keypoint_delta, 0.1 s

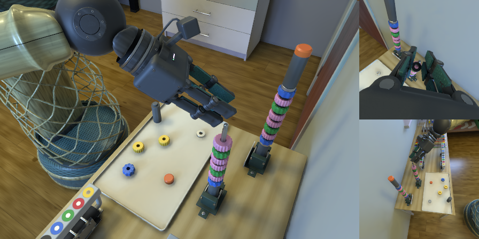R 60 304 296, 77 64 -5, -7 0 -100, 24. Camera 663, -1 75 66, 100 2 0

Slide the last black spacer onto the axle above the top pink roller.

R518497495499501487499501504
